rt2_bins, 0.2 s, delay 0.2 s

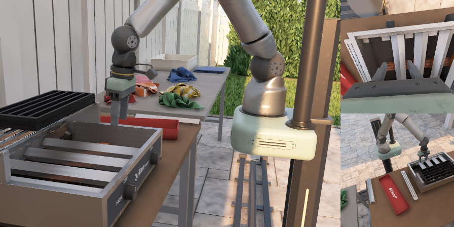R 457 324 161, 9 -1 -100, 2 100 0, 58. Camera 111 1259 441, 20 -95 -26, -98 -21 3

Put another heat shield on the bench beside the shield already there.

0 128 129 128 128 128 128 121
